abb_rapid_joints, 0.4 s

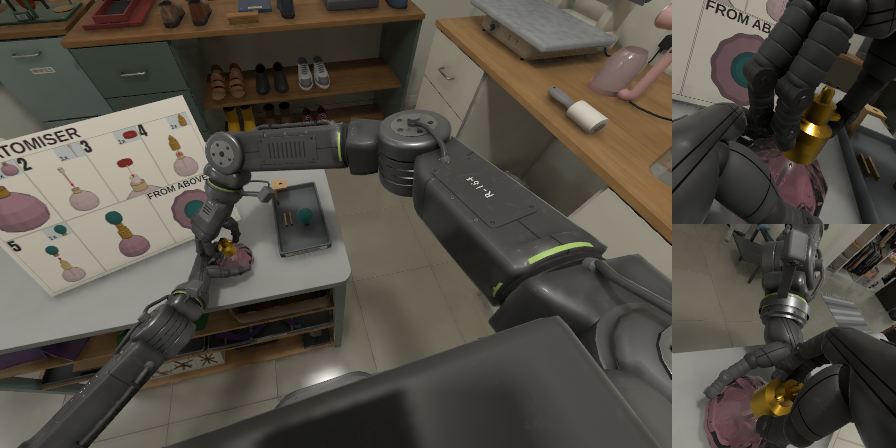R joints 81 4 -97 70 119 -63 -69, 455 120 89, 0 0 -100, -55 83 0, 31, tips 13 17 105, 20 60 106, 5 61 105, -8 34 55, -18 33 49. L joints 0 46 -38 120 -11 -29 123, 460 114 36, 37 -80 -47, -91 -42 0, 66, tips 13 2 104, 17 -74 105, 3 -80 105, -10 -78 102, -24 -74 92. Torso joints 729. Base. Camera 123 -19 568, 55 -16 -82, -28 -96 0
T_ROB_R: MoveAbsJ [81.4,4.5,-96.8,69.6,119.3,-62.7,-69.1], vmax, fine, tool0;
T_ROB_R: g_MoveTo 30.7;
T_ROB_R: Set_thumb [12.9,17.0,104.6];
T_ROB_R: Set_index [19.8,59.6,105.8];
T_ROB_R: Set_middle [5.2,60.9,105.4];
T_ROB_R: Set_ring [-8.1,33.6,55.3];
T_ROB_R: Set_little [-18.0,33.2,49.5];
T_ROB_L: MoveAbsJ [-0.3,46.3,-37.8,120.4,-11.4,-29.2,123.1], vmax, fine, tool0;
T_ROB_L: g_MoveTo 66.2;
T_ROB_L: Set_thumb [12.7,1.8,104.1];
T_ROB_L: Set_index [17.4,-74.5,105.3];
T_ROB_L: Set_middle [3.4,-79.6,105.4];
T_ROB_L: Set_ring [-10.4,-78.4,102.4];
T_ROB_L: Set_little [-23.5,-74.4,91.9];
Set_torso [728.5];
Set_base [0.0,0.0,0.0];

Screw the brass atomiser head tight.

T_ROB_R: MoveAbsJ [89.2,10.5,-107.4,86.7,107.0,-38.0,-27.9], vmax, fine, tool0;
T_ROB_R: g_MoveTo 10.4;
T_ROB_R: Set_thumb [12.5,17.8,104.8];
T_ROB_R: Set_index [19.9,55.8,105.0];
T_ROB_R: Set_middle [5.2,54.5,105.4];
T_ROB_R: Set_ring [-8.1,33.9,55.3];
T_ROB_R: Set_little [-17.8,33.2,49.3];
T_ROB_L: MoveAbsJ [-5.6,38.3,-33.7,122.8,-20.3,-38.4,124.6], vmax, fine, tool0;
T_ROB_L: g_MoveTo 51.2;
T_ROB_L: Set_thumb [11.4,-22.6,103.3];
T_ROB_L: Set_index [16.6,-62.7,104.9];
T_ROB_L: Set_middle [3.4,-72.4,104.9];
T_ROB_L: Set_ring [-9.8,-72.6,103.0];
T_ROB_L: Set_little [-22.8,-73.1,91.8];
Set_torso [726.5];
Set_base [0.0,-0.1,0.0];
